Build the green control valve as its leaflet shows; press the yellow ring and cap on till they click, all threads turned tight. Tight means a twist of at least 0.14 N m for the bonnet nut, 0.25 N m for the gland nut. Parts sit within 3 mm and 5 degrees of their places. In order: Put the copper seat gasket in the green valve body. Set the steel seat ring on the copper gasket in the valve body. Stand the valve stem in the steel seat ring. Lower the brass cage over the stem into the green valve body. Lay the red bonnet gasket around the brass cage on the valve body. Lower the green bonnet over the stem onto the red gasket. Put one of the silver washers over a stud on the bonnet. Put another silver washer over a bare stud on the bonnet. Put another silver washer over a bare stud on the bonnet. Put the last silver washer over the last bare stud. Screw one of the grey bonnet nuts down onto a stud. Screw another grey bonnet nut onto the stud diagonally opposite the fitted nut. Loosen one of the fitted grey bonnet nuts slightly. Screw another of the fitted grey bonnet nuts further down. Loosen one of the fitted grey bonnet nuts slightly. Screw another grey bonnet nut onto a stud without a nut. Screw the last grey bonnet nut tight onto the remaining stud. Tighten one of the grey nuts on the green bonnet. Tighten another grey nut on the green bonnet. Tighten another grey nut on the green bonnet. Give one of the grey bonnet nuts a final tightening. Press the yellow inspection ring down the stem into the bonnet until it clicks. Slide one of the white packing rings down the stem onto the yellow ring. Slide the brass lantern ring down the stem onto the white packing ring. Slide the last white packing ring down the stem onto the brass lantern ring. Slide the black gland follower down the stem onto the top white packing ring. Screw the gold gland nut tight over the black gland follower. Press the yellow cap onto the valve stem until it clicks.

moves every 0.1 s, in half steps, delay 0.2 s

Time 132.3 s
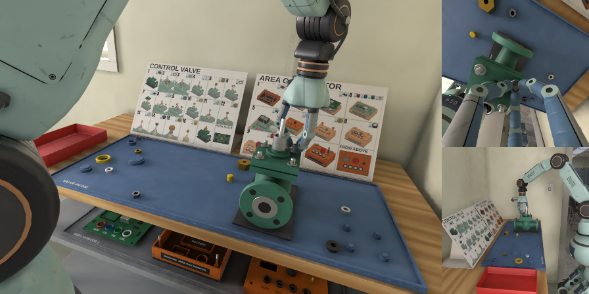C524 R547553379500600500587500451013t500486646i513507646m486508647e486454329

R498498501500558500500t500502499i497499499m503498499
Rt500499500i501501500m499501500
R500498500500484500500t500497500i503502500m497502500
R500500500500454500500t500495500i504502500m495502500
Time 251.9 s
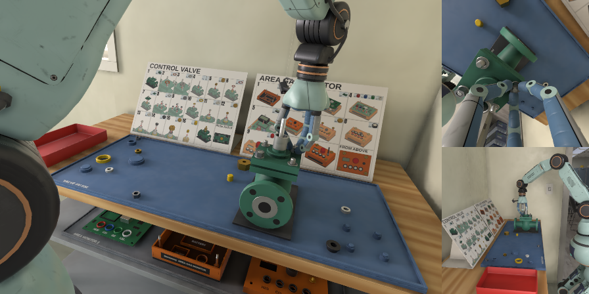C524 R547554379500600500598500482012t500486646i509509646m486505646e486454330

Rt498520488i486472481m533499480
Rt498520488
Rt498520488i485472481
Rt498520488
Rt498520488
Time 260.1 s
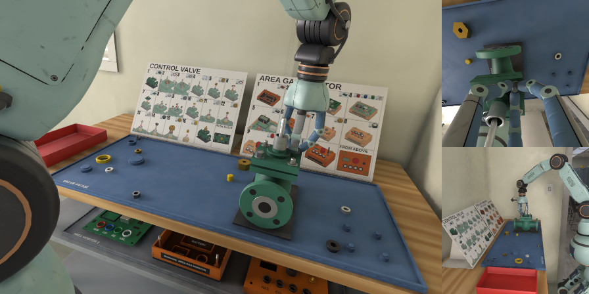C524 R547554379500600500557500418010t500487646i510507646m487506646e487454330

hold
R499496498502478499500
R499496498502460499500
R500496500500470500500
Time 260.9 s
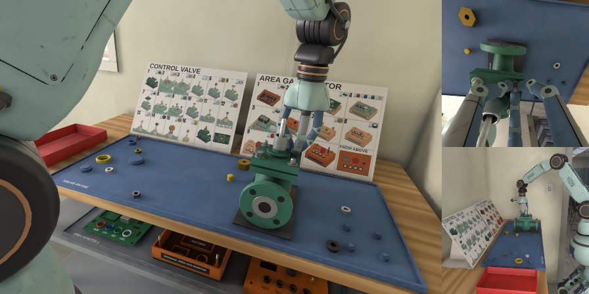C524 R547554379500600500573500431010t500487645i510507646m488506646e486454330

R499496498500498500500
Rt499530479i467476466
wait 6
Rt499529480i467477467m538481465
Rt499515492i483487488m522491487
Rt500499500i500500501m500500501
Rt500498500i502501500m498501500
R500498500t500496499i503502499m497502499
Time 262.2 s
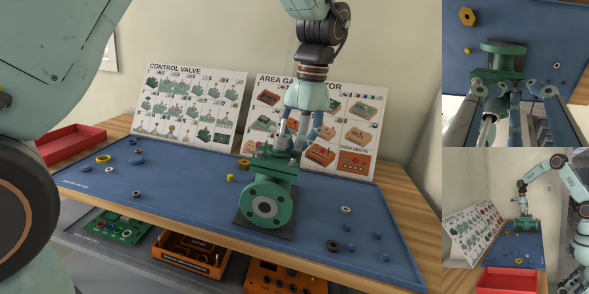C524 R547554379500600500573500432011t500486646i511507646m488506646e486454330

Rt500495500i505503499m495503499
Rt500494501i506503500m495504500
Rt500497501i504502501m497503501
Rm499501500
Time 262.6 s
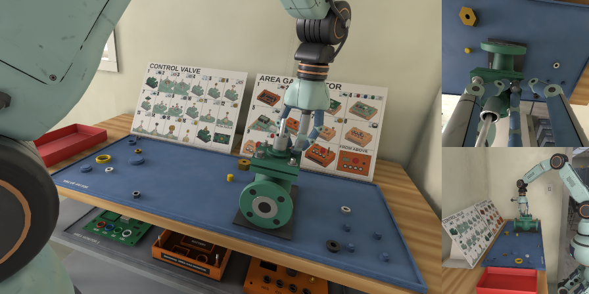C524 R547554379500600500573500432022t500480646i516510646m483509646e486454330

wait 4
R500502500
hold
hold
R500500500500502500500
R500500500500512500500
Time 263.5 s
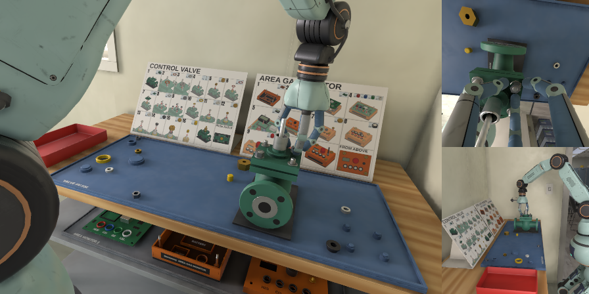C524 R547554379500600500573500432027t500478647i519511647m481511646e486454330

R500500500500524500500t500505500i496497500m504498500
R500500500500530500500
R500500500500528500500t500505500i496497500m504498500
R500500500500522500500t500505500i495497500m504498500
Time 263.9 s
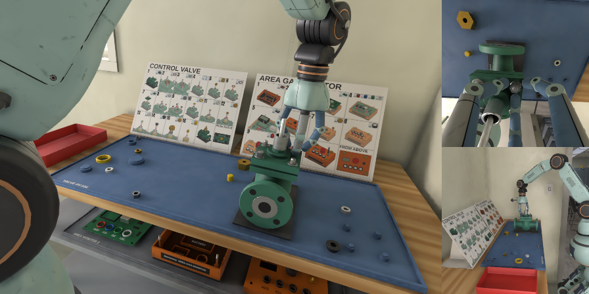C524 R547554379500600500567500425025t500480647i518511647m482510646e486454330

R500500500500516500500t500505500i495497500m504498500
Rt500500499i495497500m504498500
Rt500506497i492495495m507496496
Rt500519489i476486483m522487484
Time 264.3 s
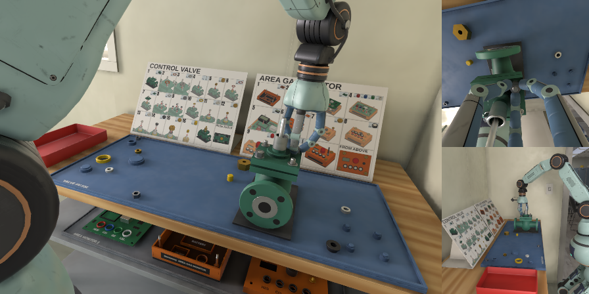C524 R547554379500600500553500415014t500485647i513508647m486508647e486454330

R500500500t500530480i465480468m534480469
Rt500533477i463479463m536479465
Rt500532478i463479464m536479466
Rt500531478
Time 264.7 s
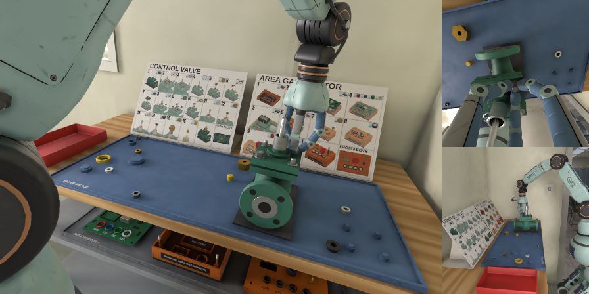C524 R547554379500600500552500415010t500487646i511506646m488507645e486454330

R500498500500498500500
R500498500500496500500
R500498500500494500500
R500498500500494500500
R500498500500492500500
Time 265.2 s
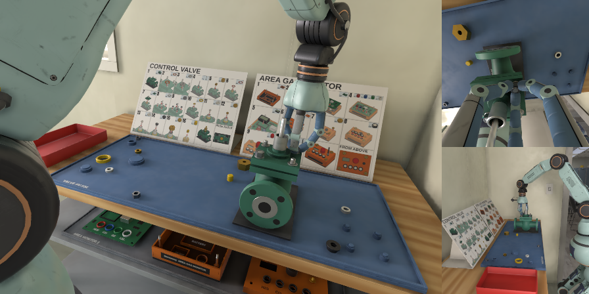C524 R547554379500600500554500416010t500487645i511507646m488507645e486454330

R500498500500490500500
R499498498500490500500
R499498498500490500500t500526483i469480472m532482473
R500498500500490500500t500524486i472481476m530484477
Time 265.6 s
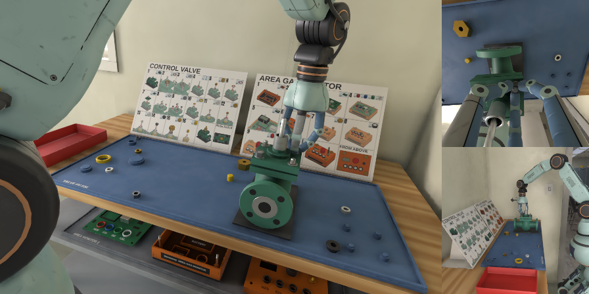C524 R547554379500600500559500419010t500487645i510507646m488506645e486454330

R500498500500488500500t500527483i469479471m533483473
R499498498500486500500t500529480i466477467m536481468
R499498498500486500500t500531478i465476464m538481465
R499498498500486500500
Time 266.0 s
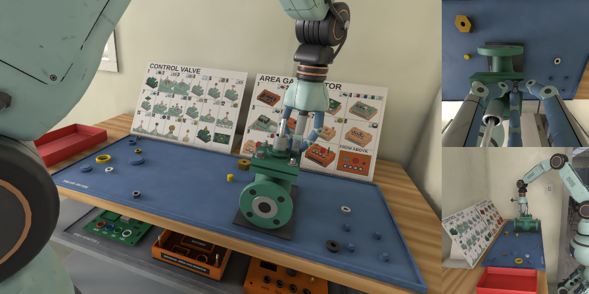C524 R547554379501600500566500425010t500487646i510508646m487505646e486454330

R499498498500480500500i466476465
R499498498500474500500i467475465m539483465
R499498498500472500500
R499498498500472500500
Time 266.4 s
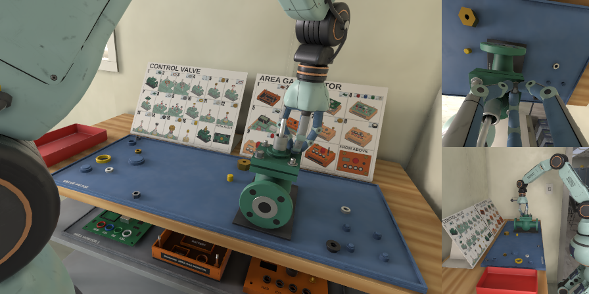C524 R547554379501600500575500434010t500487646i508509646m486504646e486454330

R499498498500470500500
R499498498500470500500i469473465m540485465
R499498498500470500500
R499498498500470500500
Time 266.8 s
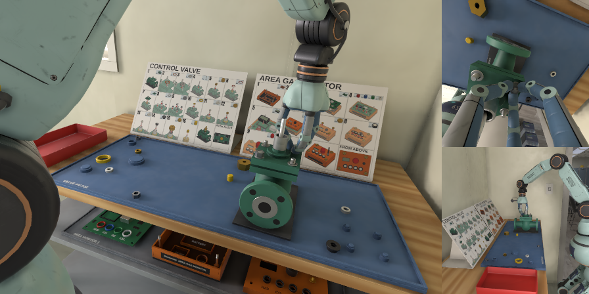C524 R547554379500600500587500451010t500487646i508509646m486503646e486454330

R501498497500470500500t499531478m541487465
R501498497500470500500
R499498498500472500500
R501498497500472500500
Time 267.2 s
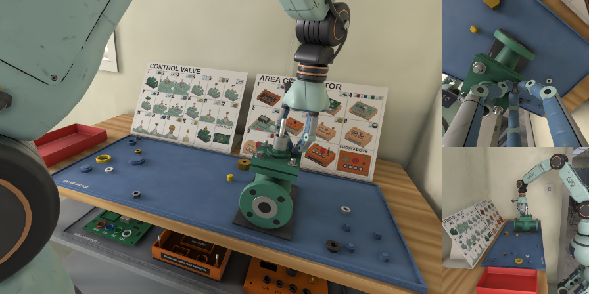C524 R547554379500600500596500472010t500487646i509508646m487504646e486454330

R502498499500482500500
Rt499531478m537482466
R501498502t499531479i462479464m532479469
Rt499530479i458487465m523474475
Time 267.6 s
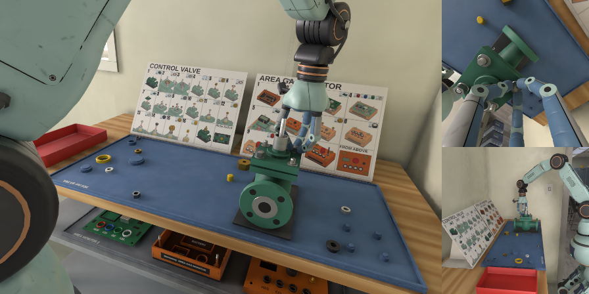C524 R547554379500600500599500487011t500487646i515501646m495511644e486454330

Ri468497475m518472475
Rt500515491i481497487m513485487
Rt500501499i498500499m500498499
Rt500498500i502501500m497501500
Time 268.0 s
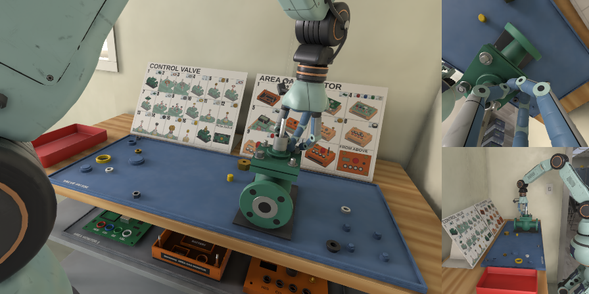C524 R546554377500600499599500486010t500491644i508488640m507516639e486454330

Rt500496500i504503500m495502501
Rt500494500i508508502m489503504
Rt500493500i508511504m484499506
Rt500492501i505516505m484496505
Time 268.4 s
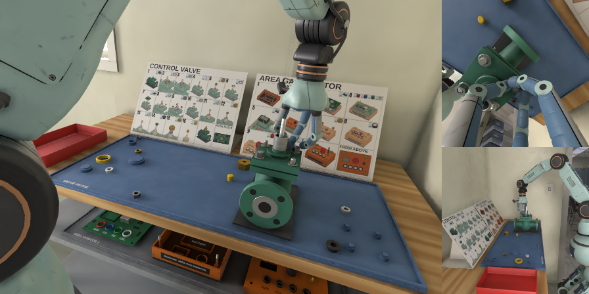C524 R547554379500600500599500487017t500485645i512489640m503517639e486454330

Rt500496501i503512504m488497504
Rt500500501i501510503m492496503
Ri501506502m495497502
Ri500504501m497498501
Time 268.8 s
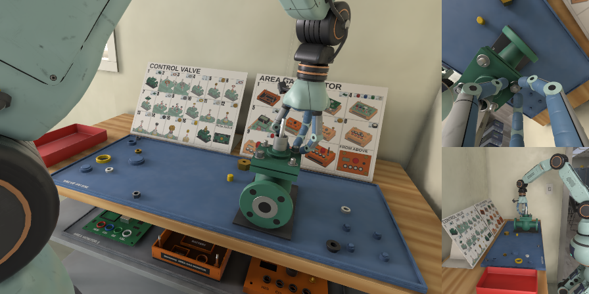C524 R547554379500600500599500487024t500478646i518505645m486513645e486454330

Rm498499500
hold
R500498500500504500500
R500494500500526500500
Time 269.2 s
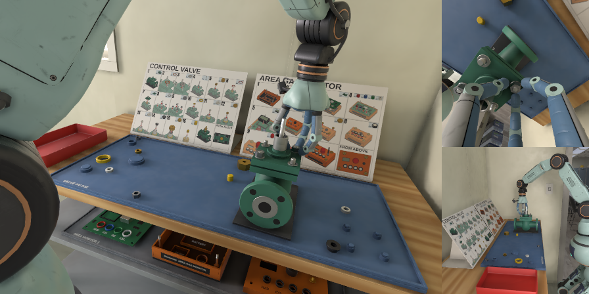C524 R547554379500600500599500487026t500479646i518510647m482511647e486454330

R500488500500546500500t500499500i501501500
R500478500500536500500
R500466500500512500500
R499448498500492500500
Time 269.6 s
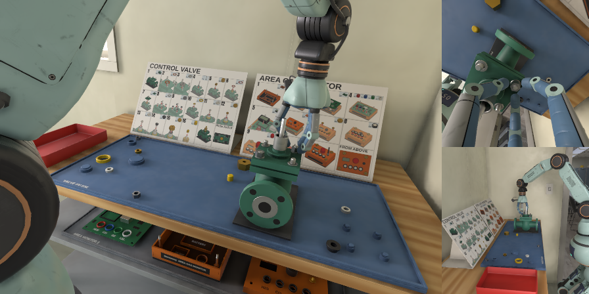C524 R547552379500600500594500466027t500478646i519511647m482511647e486454329

R495430498500480500500
R486414493500468500500
R472412486500458500500
R453430477500448500500
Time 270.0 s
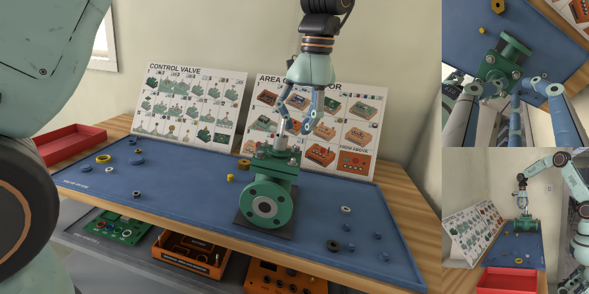C524 R546539379500600500596500474027t500478646i519511647m481511647e483451326

R434462470498440501500
R426506467498436501500
R432546469499440503500
R453574477499450503500
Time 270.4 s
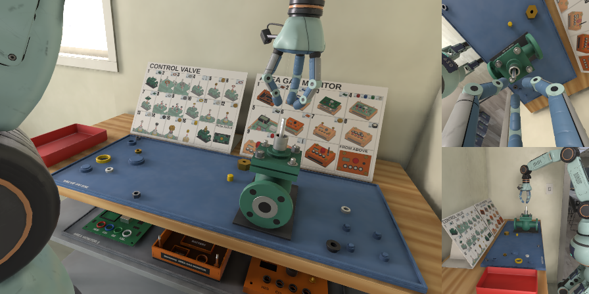C524 R537527374501600500600499509027t500478646i519511647m481511647e472444318

R473584488501460502500
R487574495500470500500
R494556496500480500500
R497530499
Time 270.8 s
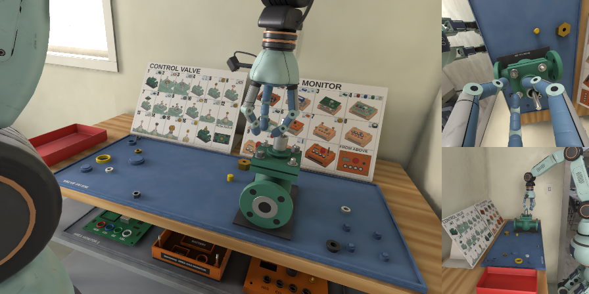C524 R525543369500600500587500549027t500478646i519511647m481511647e468442315

hold
R500500500
hold
R500500500500502500500m499501500
R500502500500514500500
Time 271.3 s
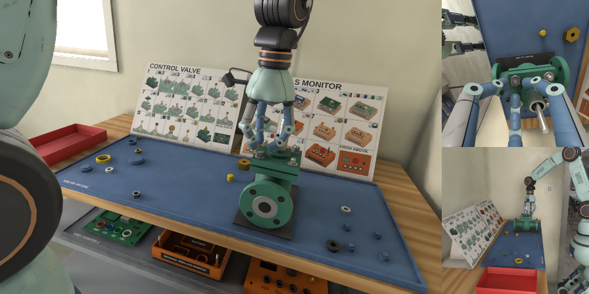C524 R525548369500600500584500554027t500478646i519511647m481511647e469443317

R500506500500528500500
R500510500500534500500
R500512500500534500500
R500518500500524500500
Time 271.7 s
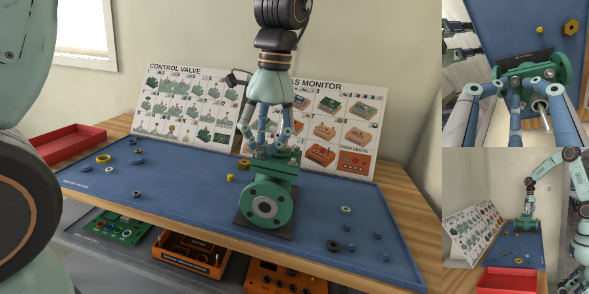C524 R525549369500600500591500542028t500478646i519511647m481511647e470443317

R500522500500512500500
R500516500
hold
hold
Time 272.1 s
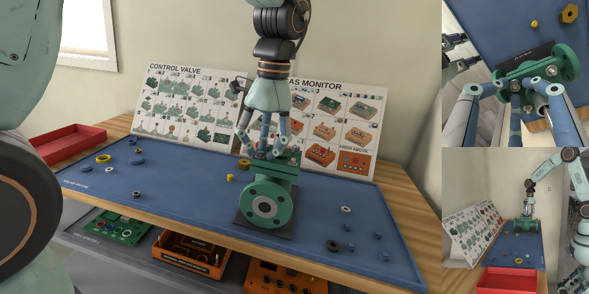C524 R525553369500600500596500527028t500478646i519511647m481511647e471444319

Rt500506500i495497500m505497500
Rt500510500m509495500
Rt500505500i495497500m504497500
Rt500503500i495497500m505497500
Rt500503499i498499499m502499499
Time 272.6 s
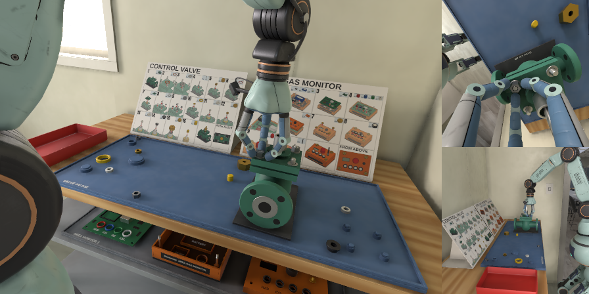C524 R525554369500600500596500527020t500483647i516509647m484509647e471444319

Rt500507497i494496496m507496496
Rt500509495i491495494m509495494
Rt500509496m508495495
hold
Ri492495496
Rm507496496
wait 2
R502498499500540500500
R502498499500574500500t500506497i494496497m505497497
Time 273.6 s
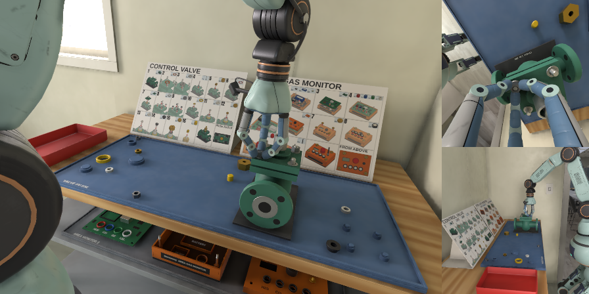C524 R525554369500600500596500528012t500485647i513507646m489506646e471444319

R501498502500558500500t500502499i498499499m502499499
Rt500499500i501501500m499500500
R503500501500484500500t500497500i503502500m497501500
R500500500500454500500t500495500i504503500m496502500
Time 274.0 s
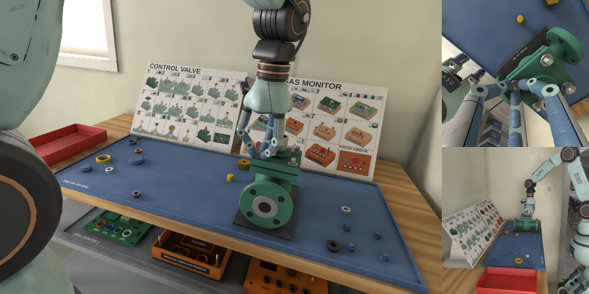C524 R525554369500600501600500492013t500485647i513507646m488507646e471444319

R500500500500426500500t500493499i505504500m493504500
R500500500500406500500t500505500i496498501m503499501
R500500500500398500500t500505500i497498501m503499501
R500500500500400500500t500505500i496498500
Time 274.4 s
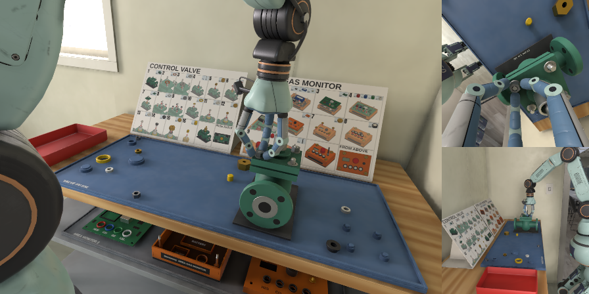C524 R525553369500600500597500523023t500479647i517510646m484509646e471444319

R500500500500428500500t500502499i498499499m501499499
R500500500500466500500t500505497i493496496m506496496
R499500498500518500500t500509496i488493494m510494494
R500500500500566500500t500507497i490494495m508496496
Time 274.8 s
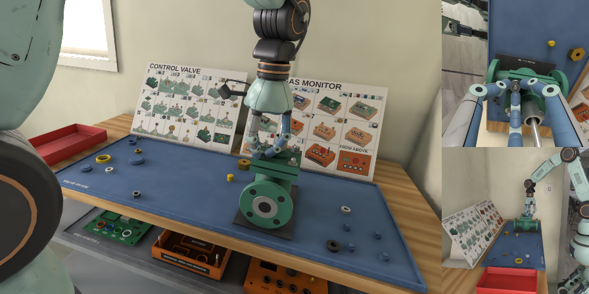C524 R525553369500600500561500580016t500483647i515509647m487508647e471444319

R500500500500592500500
R500500500500600500500t500507497i490494495m508495496
R500500500500598500500t500509496i489493494m509494495
R500500500500588500500t500507497i491495495m507495496
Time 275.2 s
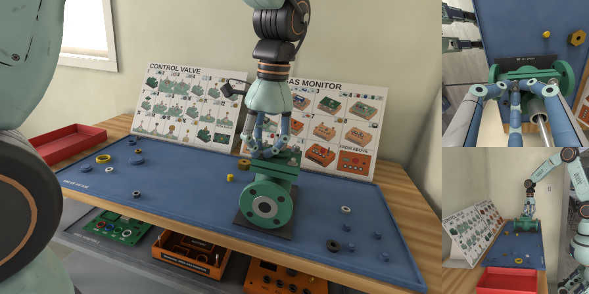C524 R525554369500600500586500551013t500485646i513508646m489507645e471444319

R500500500500558500500t500502499i497498499m503499499
Rt500499500i501501500m499501500
R501500502500484500500t500497500i503502500m497502500
R501500502500454500500t500495500i505503500m496503500
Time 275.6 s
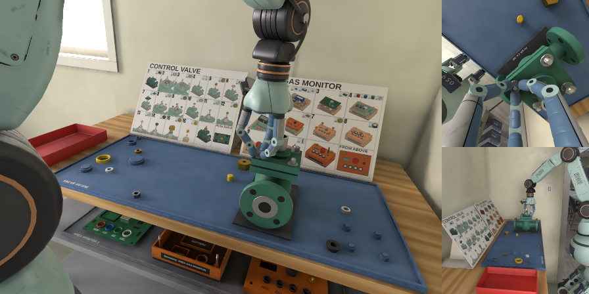C524 R525554369500600500600500492013t500485646i513508646m489506645e471444319

R500500500500426500500t500493500i506503500m493504501
R500500500500406500500t500504500i497498500m502499501
R500500500500398500500t500504500i496498500m502499501
R500500500500398500500t500505500
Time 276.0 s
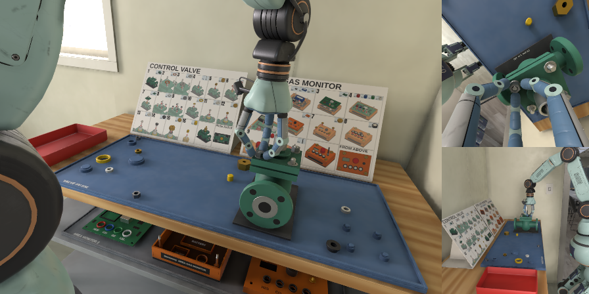C524 R525554369500600500597500523024t500479646i517510646m484509646e471444319

R500500500500426500500t500499500m504497500
R500500500500464500500t500502499i497497498m503498498
R500500500500518500500t500507497i492495495m508495495
R500500500500566500500t500511496i487492493m512493493
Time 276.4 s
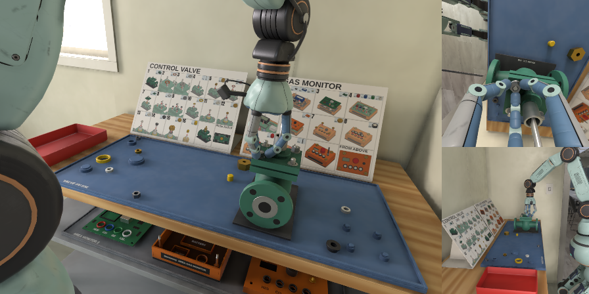C524 R525554369500600500561500580017t500483647i514509647m486508647e471444319

R499500498500592500500t500508497i489494495m509495495
R500498500500602500500i489494495m509495495
R502498499500600500500t500508496i488493494m510494494
R502500499500588500500t500506497i491495495m508495496
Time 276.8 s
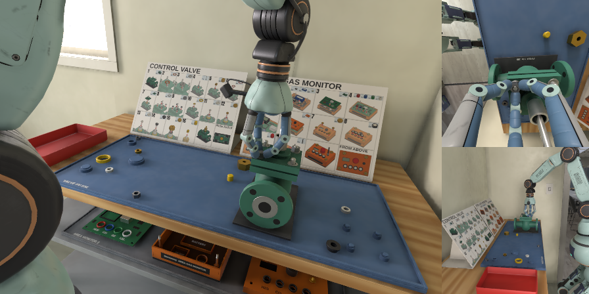C524 R525554369500600500586500552012t500485646i513508646m489507645e471444319

R500500500500556500500t500503499i497499499m503499499
Rt500499500i501501500m499501500
R500500500500484500500t500497500i503502500m497502500
R501500502500454500500t500495500i504503500m496503500
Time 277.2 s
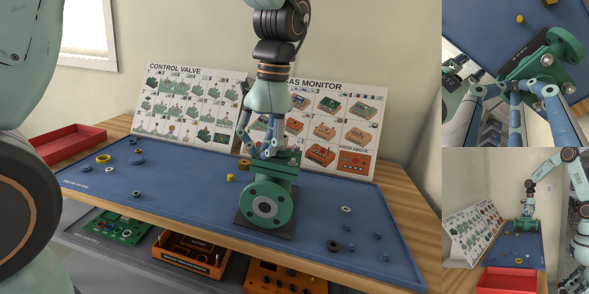C524 R525554369500600500600500492013t500484646i513507646m488506646e471444319

R501500502500426500500t500494500i506503500m494504500
R500500500500404500500t500504500i497498500m502499501
R499500498500396500500t500504500i497498500m502499501
R500500500500400500500t500505500
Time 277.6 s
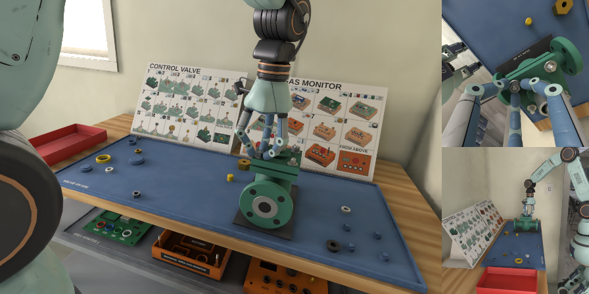C524 R525554369500600500597500522023t500479646i517510646m484509646e471444319

R500500500500428500500t500499500i501500500m504497500
R500500500500466500500t500503499i496497498m504497498
R500500500500518500500t500508497i490494496m509495495
R500500500500566500500t500511495i486492493m512493492
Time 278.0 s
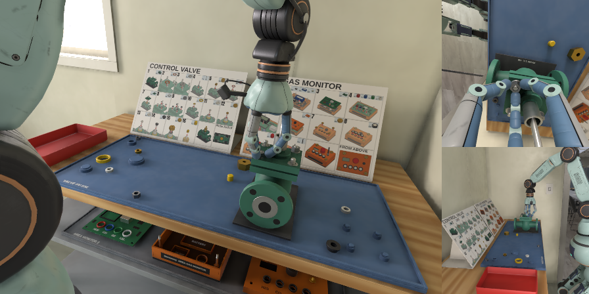C524 R525554369500600500561500579017t500483647i515509646m487508647e471444319

R500500500500592500500t500508496i489494494m510494494
R500500500500600500500t500509496i488494494m510494494
R500500500500600500500m511494494
R500498500500588500500t500507497i491495496m508495496
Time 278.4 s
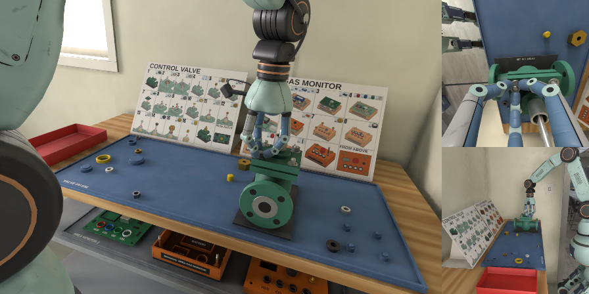C524 R525554369500600500586500551012t500485646i513507646m489506645e471444319

R502498499500556500500t500502499i497498499m503498499
R503500501t500499500i501500500m499501500
R501500502500486500500t500497500i503502500m497502500
R500500500500456500500t500496500i504503500m496503500
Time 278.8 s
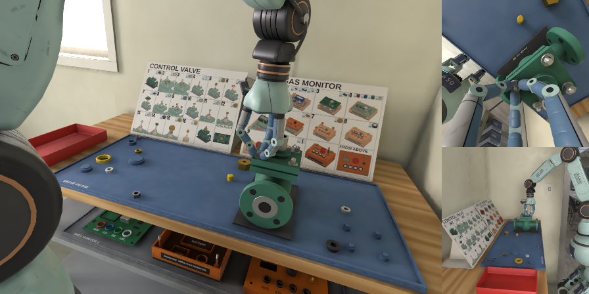C524 R525554369500600500600500492013t500485646i513507646m488506646e471444319

R500500500500426500500t500494500i505504500m494504500
R500500500500412500500t500496500
R500500500500440500500
R500500500500478500500t500499500
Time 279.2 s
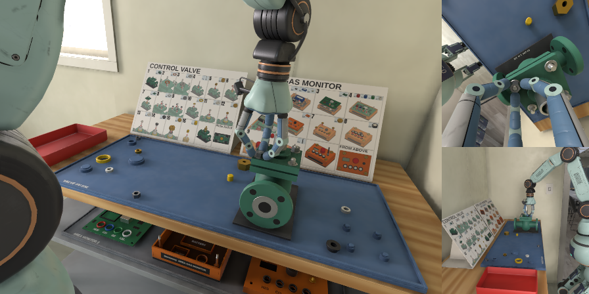C524 R525554369500600500597500522023t500480646i517510646m484509646e471444319

Ri501500501m499501501
hold
hold
R500494500500506500500
R500488500500510500500
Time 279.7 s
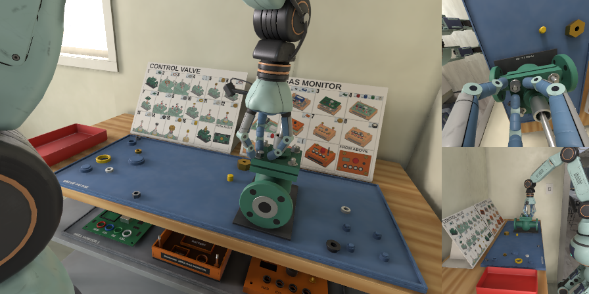C524 R525554369500600500588500547030t500477646i520511647m480511647e471444319

R500480500500508500500
R500470500i498499499m501499499
R503456501500504500500t500501501i499500500m501500500
R505442502500508500500t500501500
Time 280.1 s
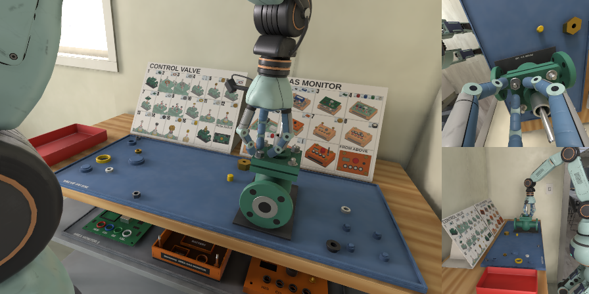C524 R525551369500600500590500543030t500477646i520511647m480511647e470444318

R518430507500522500500
R531426515500538500500
R542442521498550501500
R547464523498558501500
